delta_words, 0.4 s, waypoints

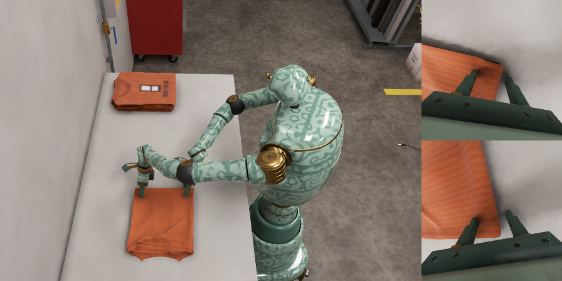R -37 1539 1068, -24 94 -25, -2 26 97, 60. L -236 1539 1054, -12 96 -26, -3 26 96, 62. Base. Camera 1563, 4 75 67, 100 -5 0

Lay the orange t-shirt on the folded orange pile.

R down 3 tipaway 0 open 3 L down 3 away 1 open 1
